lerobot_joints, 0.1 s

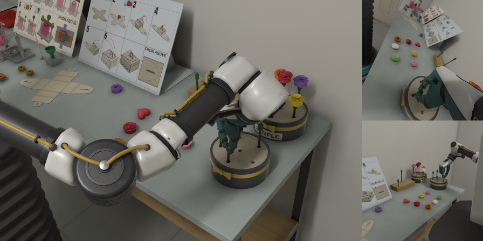R joints 25 65 79 96 -91 -65, 432 -519 111, 0 0 -100, 50 87 0, 2, tips 16 32 125, 17 55 126, 7 45 64, -10 42 57, -22 41 52. Torso joints 302. Base. Camera -171 -877 725, 61 50 -61, 60 -80 -5
{"j1.pos": 24.7, "j2.pos": 65.3, "j3.pos": 79.2, "j4.pos": 96.4, "j5.pos": -91.3, "j6.pos": -65.1, "grip.pos": 3, "thumb_x.pos": 16.1, "thumb_y.pos": 32.3, "thumb_z.pos": 124.6, "index_x.pos": 16.7, "index_y.pos": 54.6, "index_z.pos": 126.4, "middle_x.pos": 6.6, "middle_y.pos": 45.0, "middle_z.pos": 64.4, "ring_x.pos": -10.3, "ring_y.pos": 42.3, "ring_z.pos": 57.2, "little_x.pos": -21.6, "little_y.pos": 40.9, "little_z.pos": 52.2, "t1.pos": 302.4, "forward.pos": 0.0, "left.pos": 0.0, "turn_left.pos": 0.0}

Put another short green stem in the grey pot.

{"j1.pos": 24.0, "j2.pos": 65.0, "j3.pos": 79.0, "j4.pos": 96.2, "j5.pos": -90.7, "j6.pos": -65.6, "grip.pos": 0, "thumb_x.pos": 16.4, "thumb_y.pos": 40.6, "thumb_z.pos": 122.3, "index_x.pos": 17.8, "index_y.pos": 46.4, "index_z.pos": 123.8, "middle_x.pos": 6.6, "middle_y.pos": 45.0, "middle_z.pos": 64.3, "ring_x.pos": -10.6, "ring_y.pos": 41.7, "ring_z.pos": 57.7, "little_x.pos": -21.0, "little_y.pos": 40.4, "little_z.pos": 52.6, "t1.pos": 302.4, "forward.pos": -0.1, "left.pos": 0.0, "turn_left.pos": 0.0}
